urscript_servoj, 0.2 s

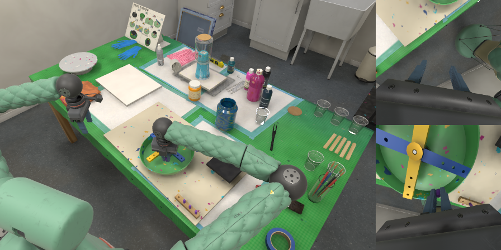R joints 102 37 -92 124 100 -88 75, 588 -39 135, -1 0 -100, 21 -98 0, 11. L joints 115 65 -81 131 119 -106 4, 498 280 317, 0 0 -100, -92 -39 0, 57. Torso joints 473. Base. Camera 8 -401 1061, 64 28 -72, 40 -92 0
servoj([1.7762, 0.6426, -1.6133, 2.1637, 1.7500, -1.5440, 1.3005]) # right
rq_move(230) # right
servoj([2.0012, 1.1407, -1.4114, 2.2944, 2.0777, -1.8415, 0.0726]) # left
rq_move(122) # left
set_torso([0.473])
set_base([0.000, 0.000, 0.0000])

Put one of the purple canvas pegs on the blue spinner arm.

servoj([1.7862, 0.5565, -1.6075, 2.0500, 1.7596, -1.5498, 1.3436]) # right
rq_move(255) # right
set_base([0.000, 0.000, 0.0003])
